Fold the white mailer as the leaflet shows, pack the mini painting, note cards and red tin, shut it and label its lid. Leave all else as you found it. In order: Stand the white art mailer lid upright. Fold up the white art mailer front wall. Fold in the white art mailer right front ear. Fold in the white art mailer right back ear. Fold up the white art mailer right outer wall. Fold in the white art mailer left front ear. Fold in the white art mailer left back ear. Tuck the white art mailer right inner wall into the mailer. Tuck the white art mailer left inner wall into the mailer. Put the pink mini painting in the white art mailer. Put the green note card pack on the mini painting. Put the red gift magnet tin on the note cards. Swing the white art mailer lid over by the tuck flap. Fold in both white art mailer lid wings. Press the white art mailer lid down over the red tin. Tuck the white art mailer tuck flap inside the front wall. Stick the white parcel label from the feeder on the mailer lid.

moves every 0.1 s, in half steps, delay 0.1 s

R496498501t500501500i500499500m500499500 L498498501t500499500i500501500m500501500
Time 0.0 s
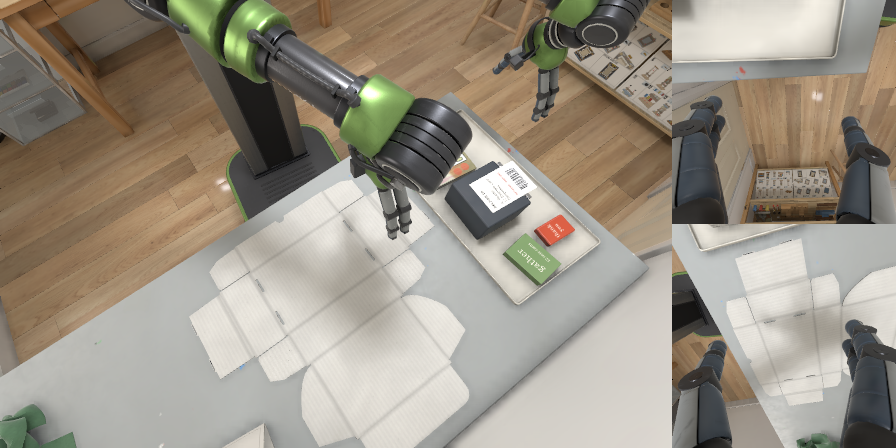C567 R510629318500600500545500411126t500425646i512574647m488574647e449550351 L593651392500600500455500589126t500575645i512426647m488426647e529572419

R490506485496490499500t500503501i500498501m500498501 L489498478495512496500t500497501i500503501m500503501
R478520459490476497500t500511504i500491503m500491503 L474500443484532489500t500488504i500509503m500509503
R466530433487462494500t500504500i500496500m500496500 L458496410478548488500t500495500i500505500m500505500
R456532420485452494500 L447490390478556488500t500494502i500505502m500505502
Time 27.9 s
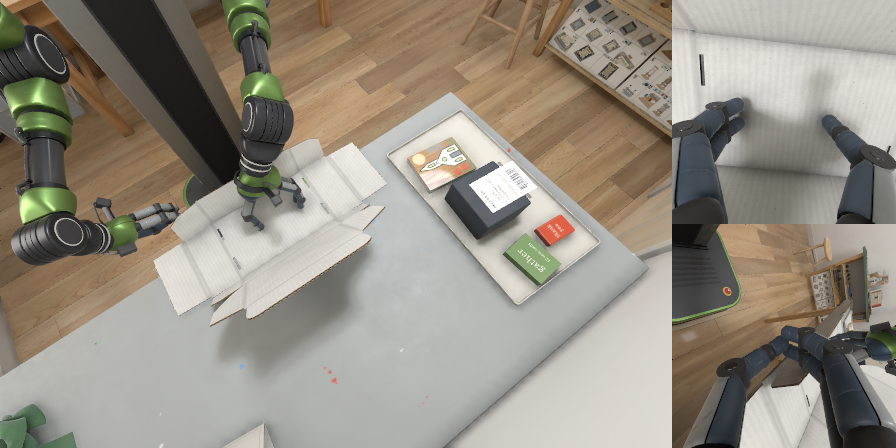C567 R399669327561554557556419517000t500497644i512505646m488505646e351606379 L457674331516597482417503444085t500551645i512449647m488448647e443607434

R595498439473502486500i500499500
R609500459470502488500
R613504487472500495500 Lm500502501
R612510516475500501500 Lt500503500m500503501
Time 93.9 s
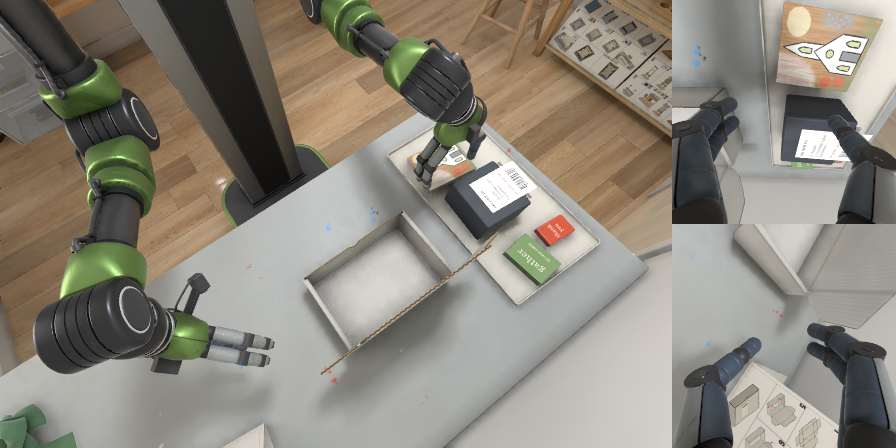C567 R459636257563577489576436486050t500466645i512534647m488533646e406604338 L548650344506599485587502549101t500559646i512441647m488441647e489607419

L507504537497502497500t500506500i500494500m500494500
L507504537497504497500t500505500
L507504537t500506500i500494499m500494499
L507504537497502497500i500495499m500495499
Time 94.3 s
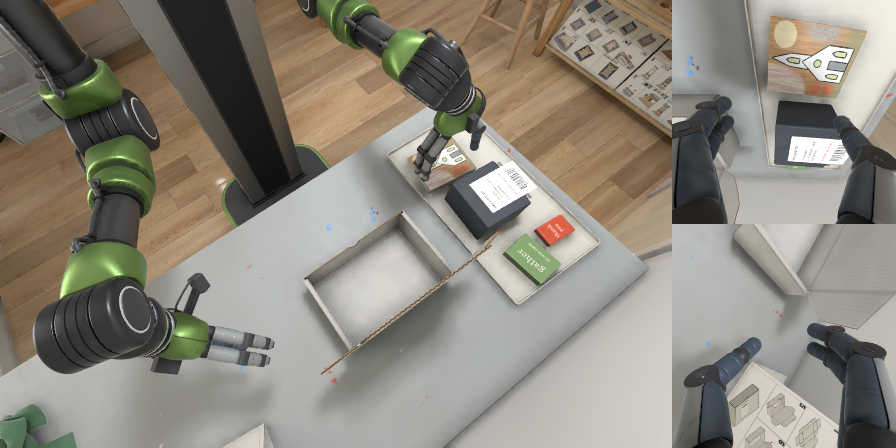C567 R459636257563577489576436486050t500466645i512534647m488533646e406604338 L550651350507598483588502547114t500566646i512435647m488435647e487607424

L506504539497502497500t500505500i500494500m500494500
L505504541t500504500
L505506543497502497500t500506500i500495500m500495500
L505506543497502497500
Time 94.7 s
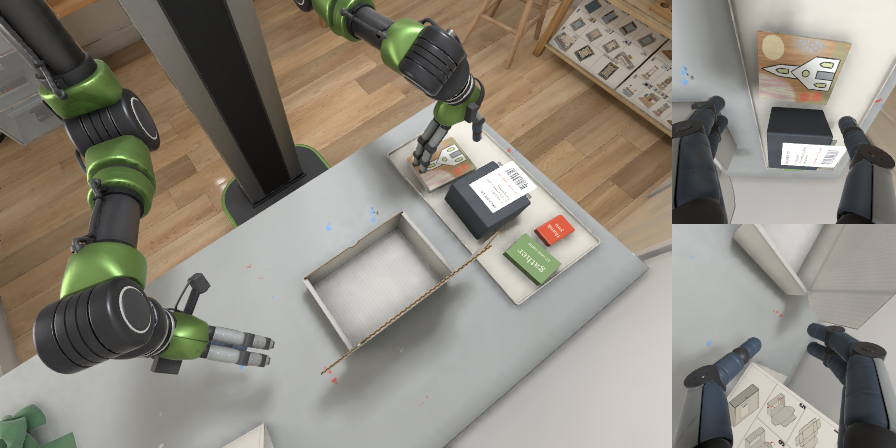C567 R459636257563577489576436486050t500466645i512534647m488533646e406604338 L551651356508598482589501546126t500572646i512428647m488428647e483606429

L503512542497502497500t500505498i500495498m500495498
L502520540i500496498m500496498
L501546534499502498500t500503498m500496498
L501566525i500498499
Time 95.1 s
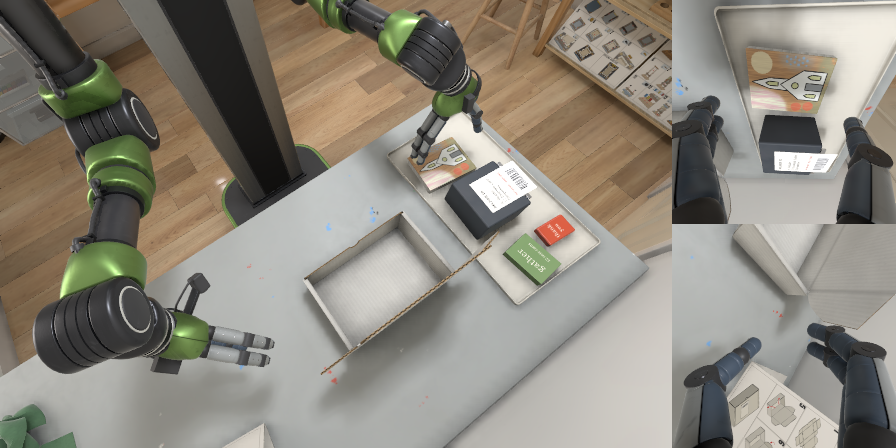C567 R459636257563577489576436486050t500466645i512534647m488533646e406604338 L551654362509598480589501545126t500577644i512424645m488424645e479606433

L500560516
hold
hold
hold
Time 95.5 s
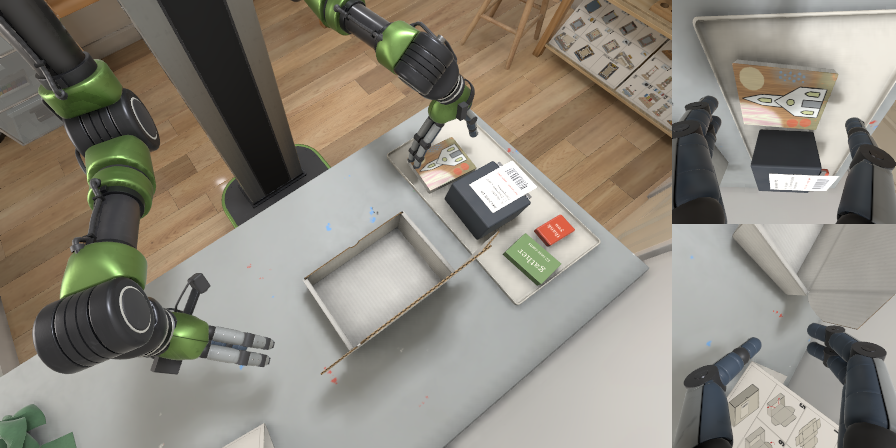C567 R459636257563577489576436486050t500466645i512534647m488533646e406604338 L551662364510598480589500545126t500579643i512423645m488422645e477605435

hold
hold
L501522498
L502546494
L504560495
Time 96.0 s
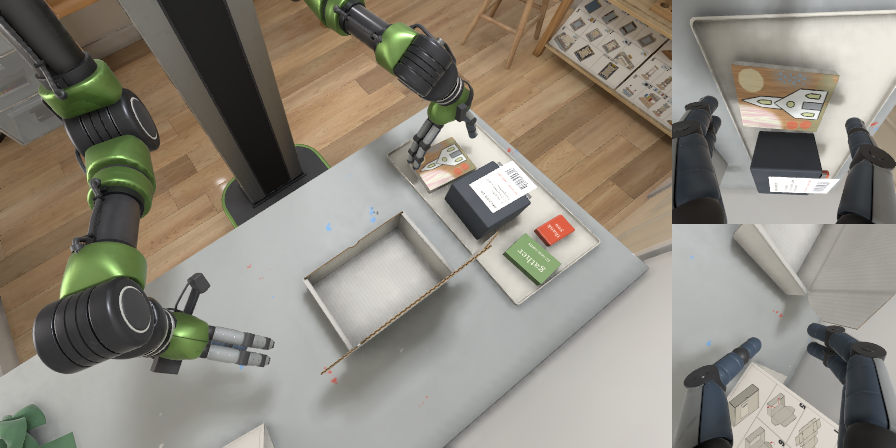C567 R459636257563577489576436486050t500466645i512534647m488533646e406604338 L551664364510598480589500545126t500579643i512423645m488422645e477605436

L501558496
L500542500
hold
hold
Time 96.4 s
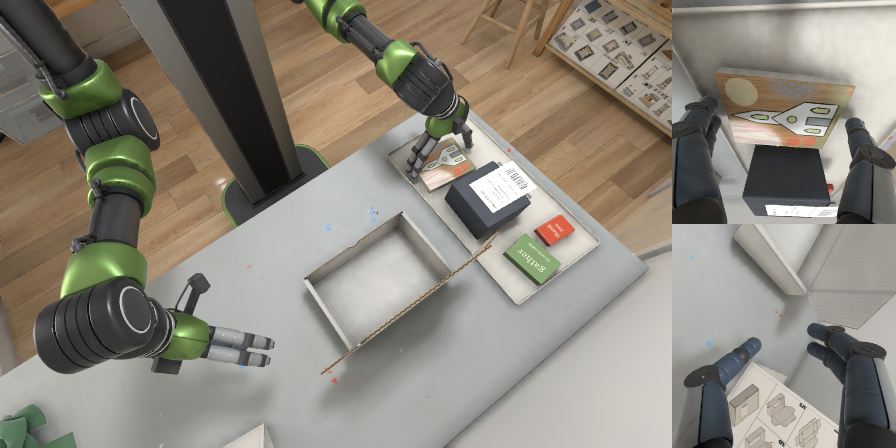C567 R459636257563577489576436486050t500466645i512534647m488533646e406604338 L552672363510598480589500545126t500579643i512423645m488422645e478605434

Lt500496502i500504502m500504502
Lt500488502i500512502m500512502
Lt500496502i500503501m500503501
Li500500501m500501501
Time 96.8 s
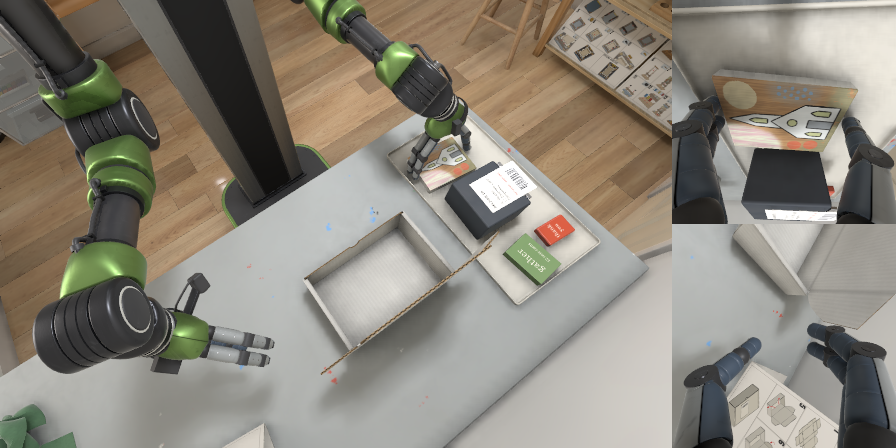C567 R459636257563577489576436486050t500466645i512534647m488533646e406604338 L552673363510598480589500545126t500572645i512429646m488429646e478605434

Lt500496501i500503501m500503501
Lt500487503i500511503m500511503
Lt500479504i500517503m500517503
Lt500479504i500516503m500516503
hold
